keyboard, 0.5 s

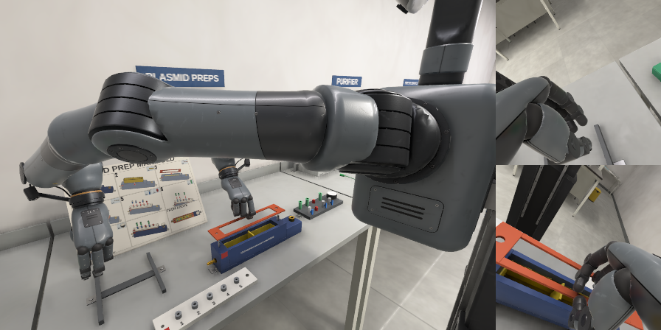R -20 378 632, 5 100 -5, 43 -7 -90, 0, tips 17 35 107, 25 55 109, 6 45 65, -13 42 57. L -364 359 405, -21 98 5, -68 -19 71, 15, tips 17 -31 124, 25 -63 125, 6 -63 124, -13 -40 66. Base. Camera 491, -1 30 95, 100 2 0

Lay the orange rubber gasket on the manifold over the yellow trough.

R> d6 f21 j1
